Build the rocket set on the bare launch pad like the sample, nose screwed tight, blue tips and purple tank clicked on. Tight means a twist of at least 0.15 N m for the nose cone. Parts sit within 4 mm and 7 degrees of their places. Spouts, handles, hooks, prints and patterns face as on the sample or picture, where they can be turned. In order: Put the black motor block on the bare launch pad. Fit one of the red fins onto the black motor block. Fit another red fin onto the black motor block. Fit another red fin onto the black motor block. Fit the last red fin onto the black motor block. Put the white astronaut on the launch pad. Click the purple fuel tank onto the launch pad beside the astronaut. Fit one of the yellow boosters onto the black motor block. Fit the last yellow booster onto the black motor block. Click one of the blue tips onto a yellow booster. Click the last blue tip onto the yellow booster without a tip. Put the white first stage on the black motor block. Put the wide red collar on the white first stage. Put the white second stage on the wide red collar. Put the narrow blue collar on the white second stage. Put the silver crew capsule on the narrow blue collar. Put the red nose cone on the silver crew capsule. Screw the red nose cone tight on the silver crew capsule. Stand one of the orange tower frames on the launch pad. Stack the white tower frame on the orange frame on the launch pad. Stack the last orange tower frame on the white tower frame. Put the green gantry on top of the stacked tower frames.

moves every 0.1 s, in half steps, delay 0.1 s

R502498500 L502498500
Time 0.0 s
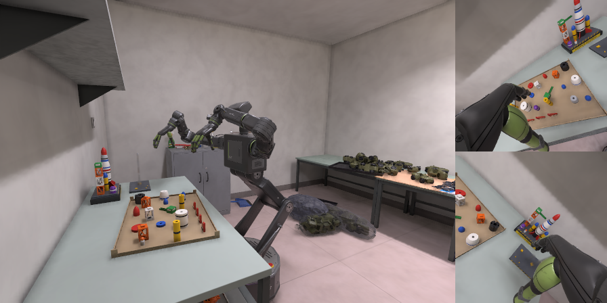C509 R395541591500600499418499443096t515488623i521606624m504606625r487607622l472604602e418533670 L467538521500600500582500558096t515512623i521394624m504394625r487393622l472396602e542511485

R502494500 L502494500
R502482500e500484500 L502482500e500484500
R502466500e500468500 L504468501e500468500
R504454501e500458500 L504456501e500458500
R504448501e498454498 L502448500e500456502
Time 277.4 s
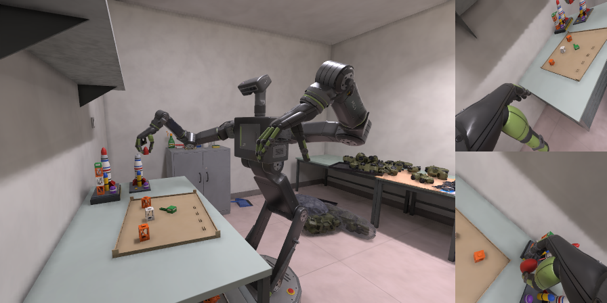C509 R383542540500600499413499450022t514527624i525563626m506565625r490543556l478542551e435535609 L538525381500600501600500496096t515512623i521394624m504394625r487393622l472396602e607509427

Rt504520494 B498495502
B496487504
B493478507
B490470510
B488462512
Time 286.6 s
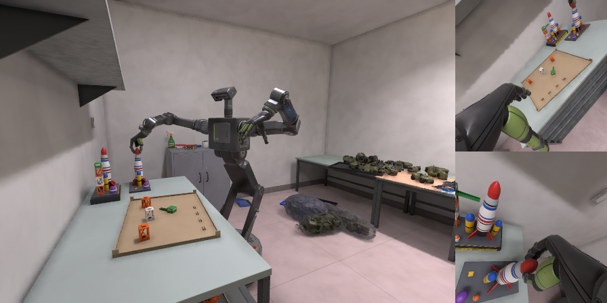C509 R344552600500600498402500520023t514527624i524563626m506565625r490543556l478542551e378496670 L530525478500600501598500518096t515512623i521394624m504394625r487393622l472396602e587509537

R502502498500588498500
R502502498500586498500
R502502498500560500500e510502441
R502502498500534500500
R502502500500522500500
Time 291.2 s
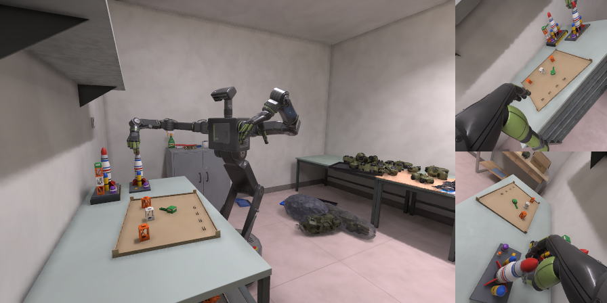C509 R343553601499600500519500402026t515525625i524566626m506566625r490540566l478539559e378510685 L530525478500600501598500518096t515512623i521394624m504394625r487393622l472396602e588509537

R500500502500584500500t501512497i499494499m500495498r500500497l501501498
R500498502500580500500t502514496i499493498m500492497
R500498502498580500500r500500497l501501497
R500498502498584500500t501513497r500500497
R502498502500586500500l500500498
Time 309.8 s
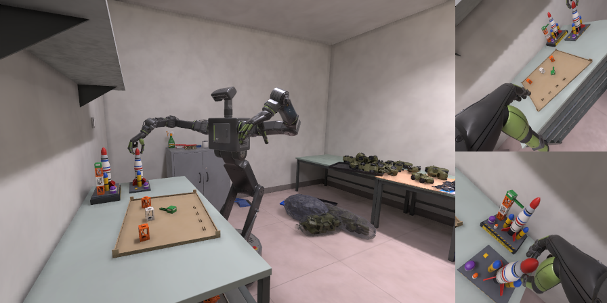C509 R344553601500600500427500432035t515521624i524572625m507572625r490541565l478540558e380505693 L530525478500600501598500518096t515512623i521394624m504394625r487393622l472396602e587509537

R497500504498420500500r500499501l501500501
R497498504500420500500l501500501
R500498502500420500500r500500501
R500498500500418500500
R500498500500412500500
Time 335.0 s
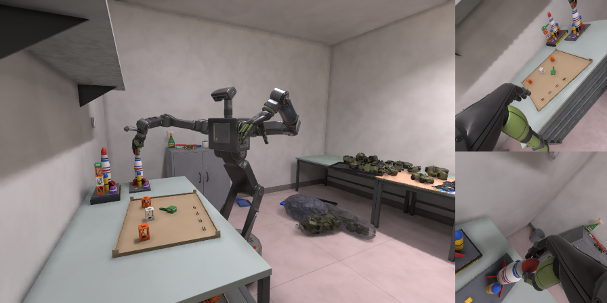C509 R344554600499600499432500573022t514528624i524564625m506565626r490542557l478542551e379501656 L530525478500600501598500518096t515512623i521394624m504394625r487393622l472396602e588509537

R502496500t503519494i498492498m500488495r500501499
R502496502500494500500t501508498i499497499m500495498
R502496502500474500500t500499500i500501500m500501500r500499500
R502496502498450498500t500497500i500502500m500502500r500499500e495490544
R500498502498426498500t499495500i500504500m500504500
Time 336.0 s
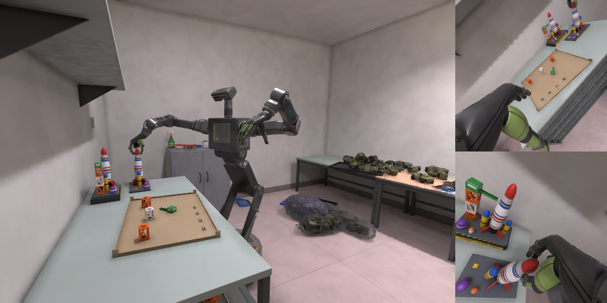C509 R344554600500600500405500470036t515521624i524572625m506573625r490541562l478539557e378503684 L530525478500600501598500518096t515512623i521394624m504394625r487393622l472396602e587509537

R499500504498406500500r500500502l501500502
R499500504498412498500r500500502
R499498504498418498500m501500500r500500502l501500502e504506519
R498498502498420500500r500500502l500500501
R498498502500420500500
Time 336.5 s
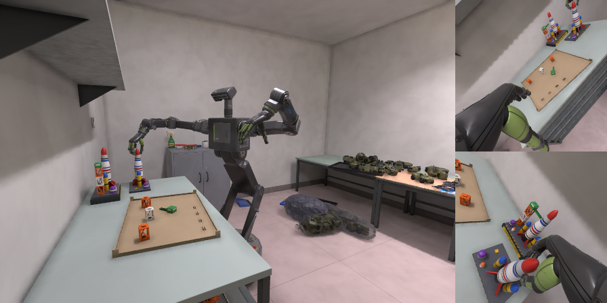C509 R344554601500600499451500413036t515521624i524572625m506572625r490540565l479539559e380507693 L530525478500600501598500518096t515512623i521394624m504394625r487393622l472396602e587509537

R500500502500420500500
R500498502498418500500e486528456
R500498502500410500500
R502500502500404500500
R502496500498414502500
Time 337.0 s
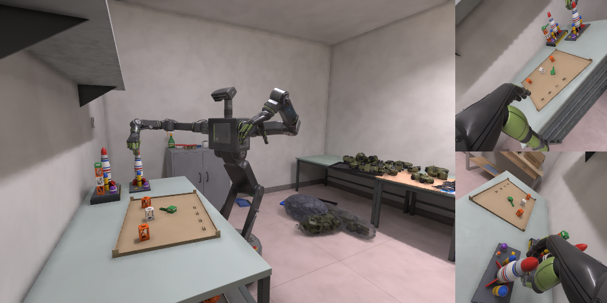C509 R343554601500600500529500404036t515521624i524572625m507572625r490540566l478539560e377512684 L530525478500600501598500518096t515512623i521394624m504394625r487393622l472396602e587509537

R502498502500430502500
R502498502500458500500
R502498502500484500500
hold
R501498504
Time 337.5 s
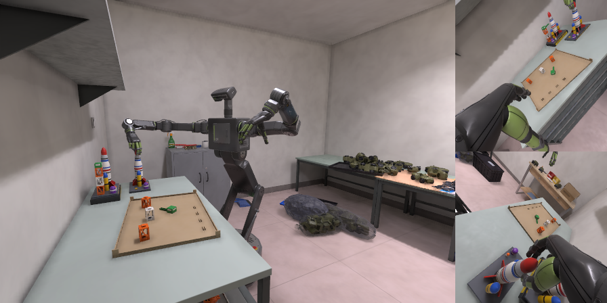C509 R343554600500600499567499426036t515521624i524572625m507572625r490540566l478539560e376513668 L530525478500600501598500518096t515512623i521394624m504394625r487393622l472396602e587509537

hold
Rt500504500i500497500m500497500
Rt500505500i500495500m500496500
R502498500500504500500t500505500m500496500
R502498502500522500500t500504500i500495500m500495500
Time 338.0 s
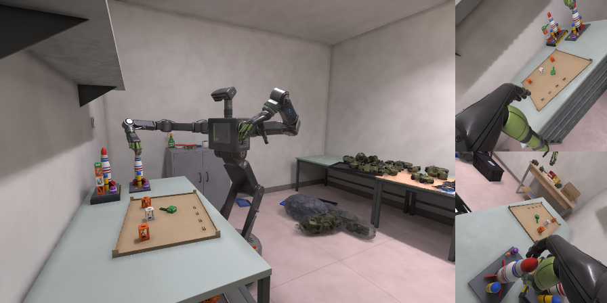C509 R343554600500600499567500425029t515525624i524568625m507569625r490540566l478539560e376512668 L530525478500600501598500518096t515512623i521394624m504394625r487393622l472396602e587509537

R502498502500544500500t500499500i500495500m500496500
R501498504500566500500i499500500m500495500
R501498504500584500500i499501500m500495500e511492586
R501498504498592502500t501504499i500497499m500499499
R501498504498590502500t501513497i500492498m499495497r500500498l501500498
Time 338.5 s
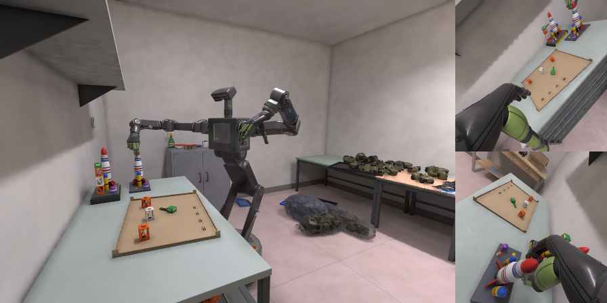C509 R344554600500600500516500401027t514524625i523566626m507565626r490540566l478539560e377512683 L530525478500600501598500518096t515512623i521394624m504394625r487393622l472396602e588509537

R501500504500586500500t502521494i499489497m499491496r500500497l501500497
R500498502500584500500t503523493i498488497m499488496r500500497
R500498502498584500500r500500497l501500497
R500498502498586500500r500500497e498486489
R502498502500588500500t504522493r500500497l500500498
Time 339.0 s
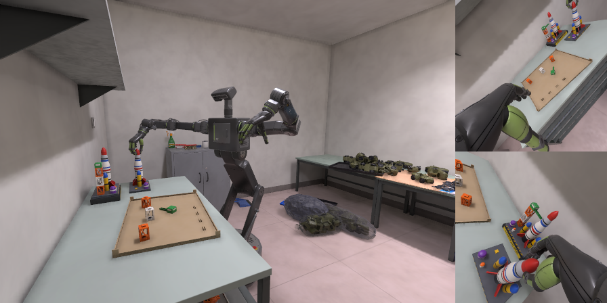C509 R344554600500600499439499421022t513527624i524563625m506565625r490540562l479539556e380510694 L530525478500600501598500518096t515512623i521394624m504394625r487393622l472396602e587509537

R502498502500592500500m500489495r500500497l500500498
R500498502500596500500
R502498502500596500500t506521494r500501498l500501498e489480422
R502498502500596500500
R502498502500596498500
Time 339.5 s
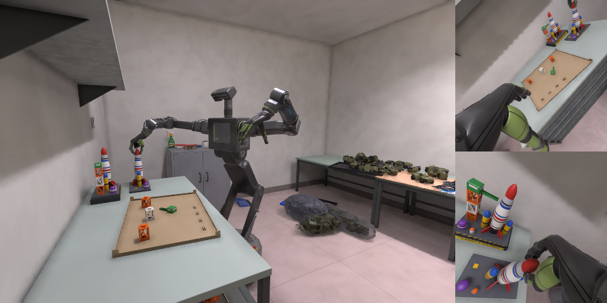C509 R344554600500600498400500497022t512528624i524563625m507566625r490541558l479540553e377506681 L530525478500600501598500518096t515512623i521394624m504394625r487393622l472396602e587509537

R502498502500590498500t508521493i497489496m499488495r500501498l500501499
R504498503500562500500
R504498503500534500500
R504498503500522498500t509521494r499502499l500501499
R501498504500498500500
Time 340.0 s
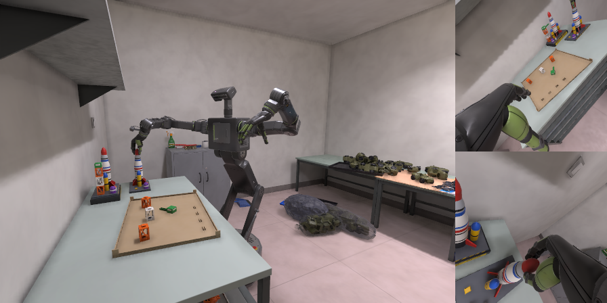C509 R344554600499600499416500555022t512528624i524563625m507566625r490542556l478541551e377506663 L530525478500600501598500518096t515512623i521394624m504394625r487393622l472396602e588509538

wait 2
R502498502
hold
Rt507517495i498490497m499490496
Rt503507499i499496499m500496499
R501496504500496498500t500499500i500501500m500501500
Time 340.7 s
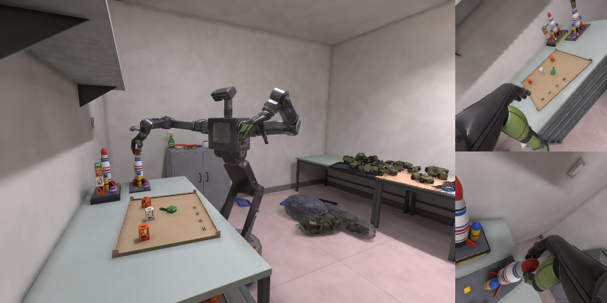C509 R344554600499600499414500550022t513527624i524564625m507566625r490543556l478542551e377506664 L530525478500600501598500518096t515512623i521394624m504394625r487393622l472396602e588509538

R501496504500474498500t500497500i500503500m500503500
R501496504500448498500t500496500i500505500m500505500
R501496504498424500500t501494500i500507500m500506500r500499502l500499501
R501498504498406500500t502497500i500505500m500503500r500498506l501498505e503506584
R499500506500396500500r500498504l501499504
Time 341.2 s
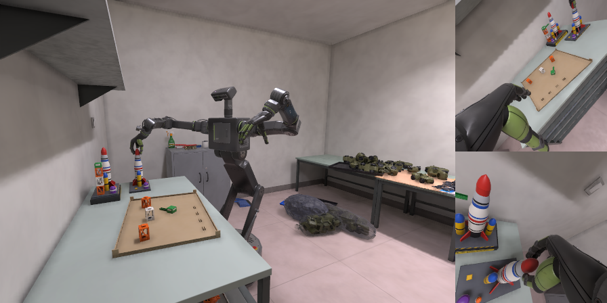C509 R344554600500600499401500516033t513522624i524570626m507571626r490543556l478542551e377506674 L530525478499600501598500518096t515512623i521394624m504394625r487393622l472396602e588509537

R499500504500396500500r501497504l501499506
R500500502498410500500r500498504
R498498502498430500500l501499503
R498496502498460500500r500500502l500500502
R500498502498486500500r500500502l500500501
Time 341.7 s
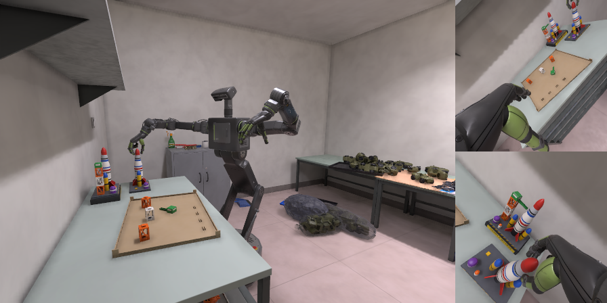C509 R343554601500600500426500432036t514521624i524572626m507572625r490539564l479539559e379510692 L530525478500600501598500518096t515512623i521394624m504394625r487393622l472396602e588509537

hold
Rr500501501
R502498502500500500500r500501501
hold
Rt501504500i500494500m500494500
R502500502
R502500502500502502500t500504501i500494500m500494500
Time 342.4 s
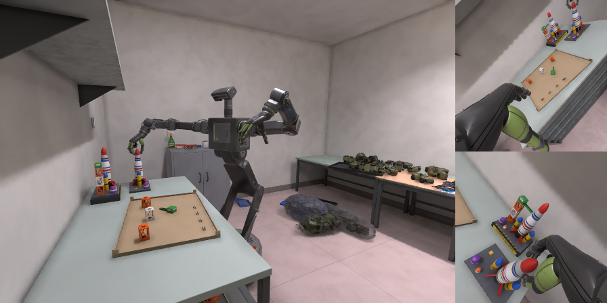C509 R343554601500600499429500430034t515522624i524571626m507571626r490540566l478539559e379510693 L530525478500600501598500518096t515512623i521394624m504394625r487393622l472396602e588509537

Rt500503501i500494500m500494500
R499500504500506500500t500504500i500496500m500499500
R501500504500514500500t500505499i499497499m500497499
R502500502500524500500t501516495i498492497m499492496r500500498l500500498e498490489
R502500502500532500500t503525491i498487495m499487494r500500497
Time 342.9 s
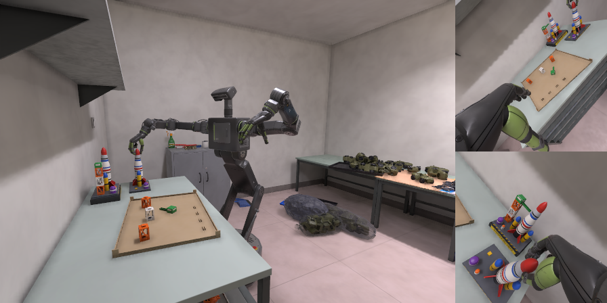C509 R344554601499600499423499436024t514526625i524565626m507566626r490540566l478539559e379509691 L530525478500600501598500518096t515512623i521394624m504394625r487393622l472396602e588509537

R501498504500538500500t504528490i498485495m499485494r500500497l501500497
R499498504500540500500t506527490r500500497
R499496504500538500500m499485494r500500497l501501498
R499496504500532500500t510526491i497487496r500500497l501501498
R499498504500522500500r500500497l500500498
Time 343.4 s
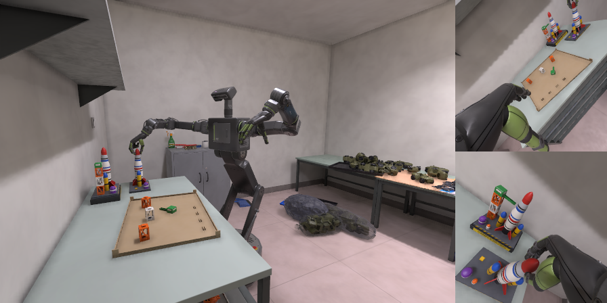C509 R344554600500600499407499463021t510529624i525563625m506566625r490540562l479540556e378508687 L530525478500600501598500518096t515512623i521394624m504394625r487393622l472396602e588509537

Rt512526491l500500498
R499498504500504500500t512527490r500501497l500500498
hold
Rt513527490l500501498
Rt507515496i498493498m500491497l500500499
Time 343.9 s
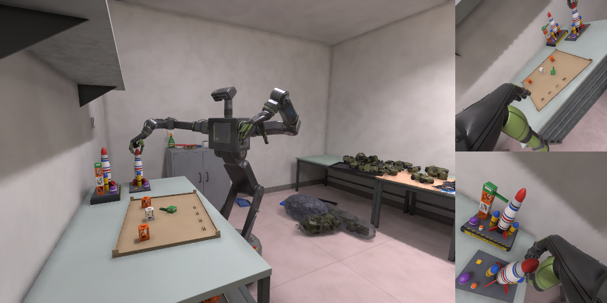C509 R344554600499600499404499472021t510528624i525563625m506565625r490541557l479540552e378508685 L530525478500600501598500518096t515512623i521394624m504394625r487393622l472396602e588509537

Rt500501500i500499500m500499500r500499501l500500501
Rt500498500i500502500m500502500
Rt500497500i500504500m500504500r500500501
Rt502493500i500509500m500508500r500500502l500500501
Rt504493500i499509500m500506500r500500503l501499504
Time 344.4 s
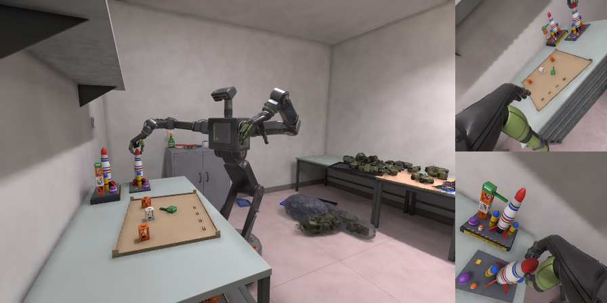C509 R344554601499600499404499473026t510525624i525566625m506568626r490540558l478540553e378508685 L530525478500600501598500518096t515512623i521394624m504394625r487393622l472396602e588509537

Rt504496501i499505500r500499503
Ri499501500l500499504
Rt501501500r500500502l500499502
R500490502t501496500i499505500m500505500r500500502l500500502
R500478502r500500502
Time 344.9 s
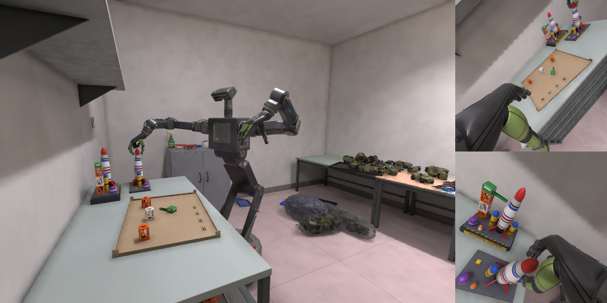C509 R344554601499600499404499473039t514520625i524573626m506574626r491539562l479539558e378508685 L530525478500600501598500518096t515512623i521394624m504394625r487393622l472396602e587509537

R494460499500502500500r500500502l500500501
R485442493500504500500i500501500
R475436483500506500500r500501501e499470465
R462442476500508500500r499501501
R460456476500508500500
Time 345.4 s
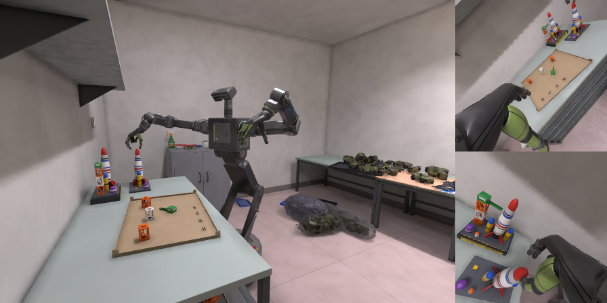C509 R339541598500600499403500476048t515515625i524578626m506579626r491540565l478539559e378502678 L530525478500600501598500518096t515512623i521394624m504394625r487393622l472396602e587509537

R468476479500508500500r500500501
R478488487
hold
R499498504498502502500
R501498504
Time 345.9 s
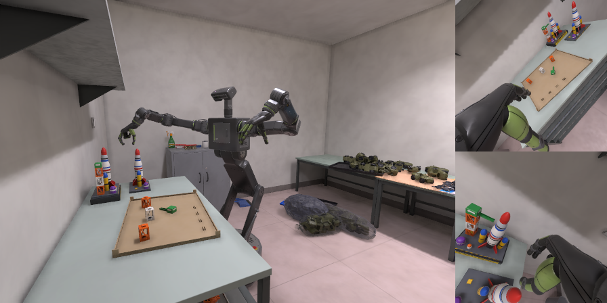C509 R333536593500600499402500481048t515515625i524578626m506579626r490540566l478539559e377501672 L530525478500600501598500518096t515512623i521394624m504394625r487393622l472396602e588509537

R500498502500500500500
hold
hold
B501501501
B504507504
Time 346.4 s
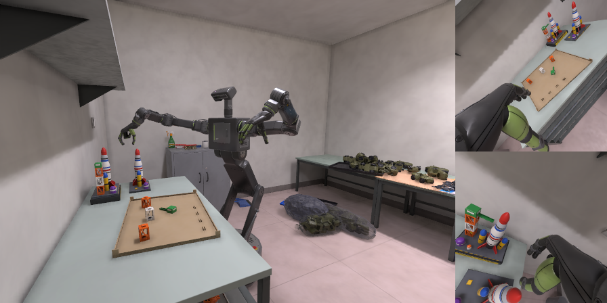C509 R333536593500600499402500481048t515515625i524578626m506579626r490540566l478539559e377501672 L530525478500600501598500518096t515512623i521394624m504394625r487393622l472396602e588509537

B508515509
B512524514
B516532520
B519539524
B522545528
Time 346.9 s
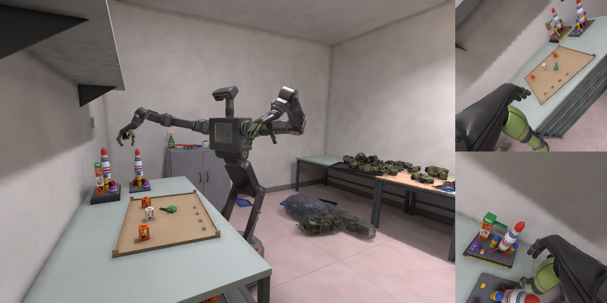C509 R339537577500600498403500477048t515515625i524578626m506579626r490540566l478539559e381501656 L541524470500600500597500522096t515512623i521394624m504394625r487393622l472396602e596509531

B524550531
B526554533
B528557535
B529560537
B530561538
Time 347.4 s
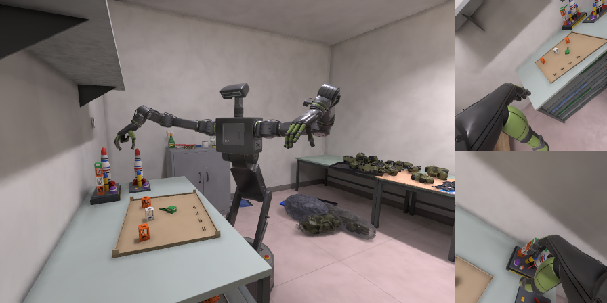C509 R362536529500600499406500465048t515515625i524578626m506579626r490540566l478539559e394501613 L576525447500600500594500534096t515512623i521394624m504394625r487393622l472396602e623509515

B529561538
B528559537
B527556535
B526552532
B524548529
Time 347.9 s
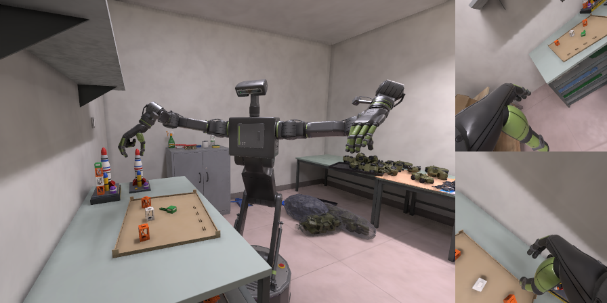C509 R397536476500600499412500452048t515515625i524578626m506579626r490540566l478539559e416501565 L621525426499600501588500547096t515512623i521394624m504394625r487393622l472396602e657509500

B521542525
B517535522
B513527518
B510519512
B506511507
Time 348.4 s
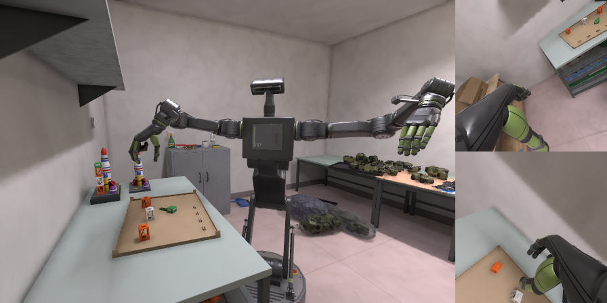C509 R424536445500600499417500444048t515515625i524578626m506579626r490540566l478539559e434501536 L651525415499600501583500555096t515512623i521394624m504394625r487393622l472396602e680509494

hold
hold
hold
hold
hold
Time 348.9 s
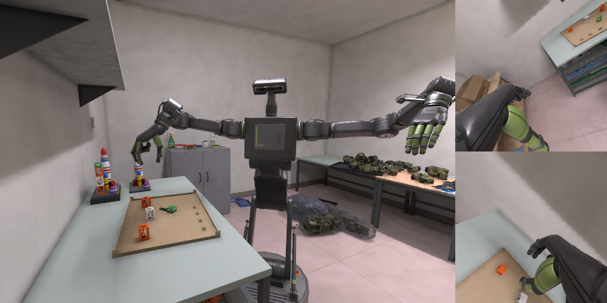C509 R426536442501600499418500443048t515515625i524578626m506579626r490540566l478539559e436501531 L654524415500600500583500556096t515512623i521394624m504394625r487393622l472396602e683509493

hold
hold
hold
hold
R498510502
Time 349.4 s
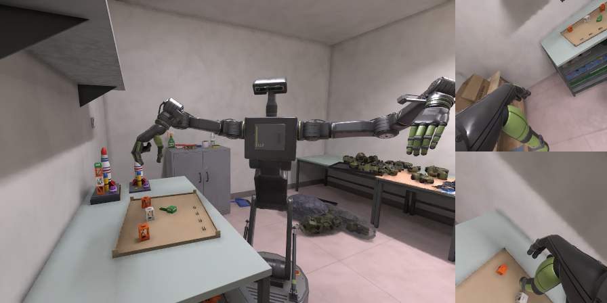C509 R427536441500600499418500443048t515515625i524578626m506579626r490540566l478539559e436501531 L655525415499600501583500556096t515512623i521394624m504394625r487393622l472396602e683509492

R496524499
R493544496500502500500
R489560496
R487578495500504500500
R485588495
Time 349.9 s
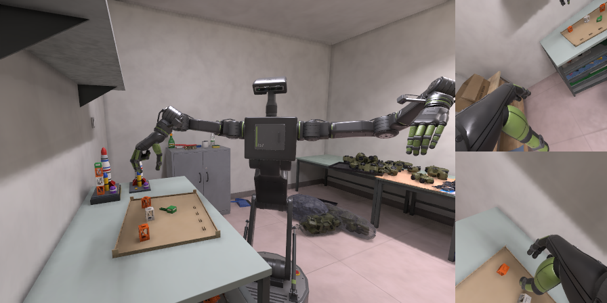C509 R425548440500600499417500444048t515515625i524578626m506579626r490540566l478539559e436506530 L654525415499600500583500556096t515512623i521394624m504394625r487393622l472396602e683509492

R485592493498504500500e502530488
R485592493498504500500e504526489
R485592493500504500500
R485590495500504500500
R487580495
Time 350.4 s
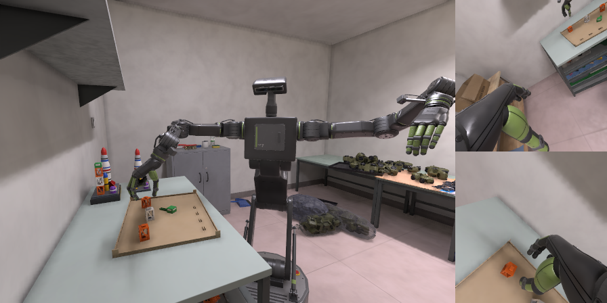C509 R421571437500600499415500447048t515515625i524578626m506579626r490540566l478539559e437513527 L654525415499600500583500556096t515512623i521394624m504394625r487393622l472396602e683509492

R489566496498504500500
R493548496
R496530499
R498512502
hold
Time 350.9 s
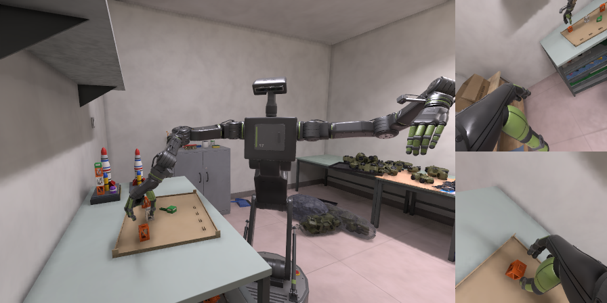C509 R419589435501600499414500450048t515515625i524578626m506579626r490540566l478539559e439521524 L654525415499600500583500556096t515512623i521394624m504394625r487393622l472396602e683509492

hold
R500504502
R500510502
R500520502
R500530502
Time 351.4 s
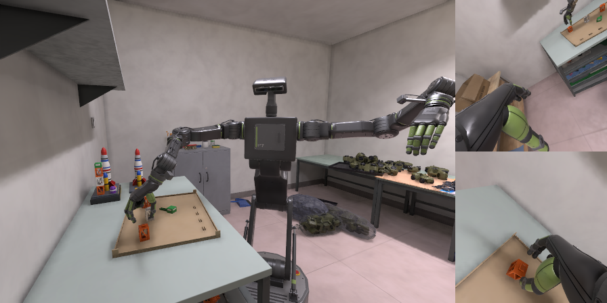C509 R419591435501600499414500449048t515515625i524578626m506579626r490540566l478539559e439522523 L654525415499600500583500556096t515512623i521394624m504394625r487393622l472396602e683509492

R500534502
R500530502e508508491
R497518504
R500510502500500502500
hold
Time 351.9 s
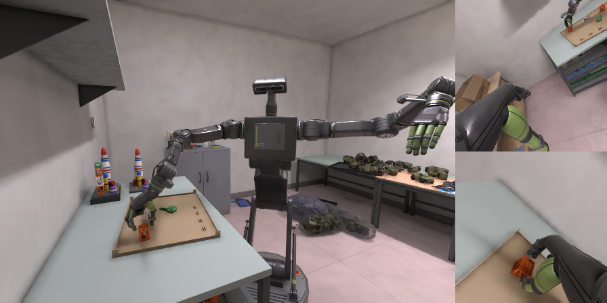C509 R419598435500600499414500450048t515515625i524578626m506579626r490540566l478539559e440525522 L654525415499600500583500556096t515512623i521394624m504394625r487393622l472396602e683509493

hold
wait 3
R499496504
hold
hold
hold
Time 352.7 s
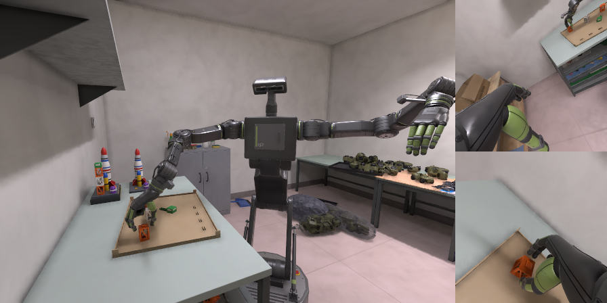C509 R419598435500600499414499450048t515515625i524578626m506579626r490540566l478539559e440525522 L654525415499600500583500556096t515512623i521394624m504394625r487393622l472396602e683509493

R500500502t500512500i500488500m500488500
Rt500505499i500498499m500497499
Rt500503500i500496500m500496500
Rt500501500i500499500m500499500
Rt501507499i500494500m500495499r500500499
Rt500504500m500495500r499500500
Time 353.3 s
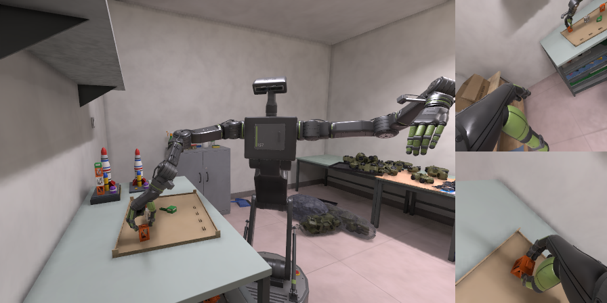C509 R419599435500600499414499450035t515522625i524572626m506572626r490540566l478539559e440525522 L654525415499600500583500556096t515512623i521394624m504394625r487393622l472396602e683509493

Rt500504499i500498499m500498499
Rt501509498i499496499m500496499r500501498l501501498
Rt501515497i499494499m500494498r500500497
Rt501514497l501501497
Rt501514497i499493499m499493498r500500497
